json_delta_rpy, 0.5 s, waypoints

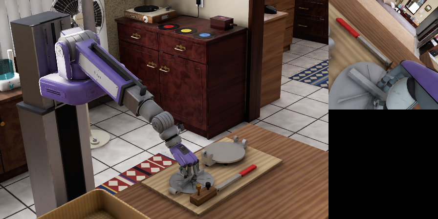R 666 -76 40, -1 0 -100, 100 -8 -1, 22, tips 15 29 122, 24 66 123, 6 65 123, -9 31 79, -18 32 70. Base. Camera 1596 -1401 1054, -56 72 -41, 80 60 -4

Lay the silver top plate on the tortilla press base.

{"arm": {"position": {"x": 0.3, "y": -0.4, "z": -3.6}, "grip": 0.08, "thumb": {"thumb_x": 0.2, "thumb_y": 7.8, "thumb_z": 0.1}, "index": {"index_x": 0.0, "index_y": -6.4, "index_z": -1.0}, "middle": {"middle_x": 0.0, "middle_y": -4.4, "middle_z": -0.7}, "ring": {"ring_x": -0.1, "ring_y": 0.0, "ring_z": -0.4}, "little": {"little_x": 0.8, "little_y": 0.7, "little_z": 0.1}}, "base": {"forward": -0.1, "left": 0.1, "turn_left": 0.0}}
